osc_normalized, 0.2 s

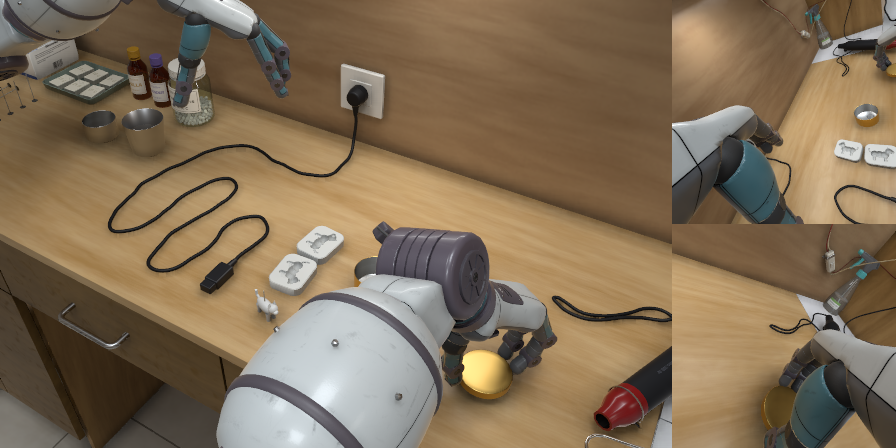R 947 -107 34, -2 2 -100, 99 15 -2, 60, tips 21 15 153, 30 95 155, 6 97 155. L 702 302 223, 0 0 -100, -100 0 0, 119, tips 22 14 152, 30 -130 154, 6 -130 154. Camera 649 -553 691, 18 74 -65, 97 -24 0

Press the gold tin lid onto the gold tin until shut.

[-0.007, 0.012, 0.138, 0.003, 0.036, 0.001, 0.23, 0.000, 0.000, 0.000, 0.000, 0.000, 0.000, 0.000, 0.000, 0.000, -0.001, 0.003, 0.000, 0.000, 0.000, 0.000, -1.00, 0.000, 0.000, 0.000, 0.000, 0.000, 0.000, 0.000, 0.000, 0.000]
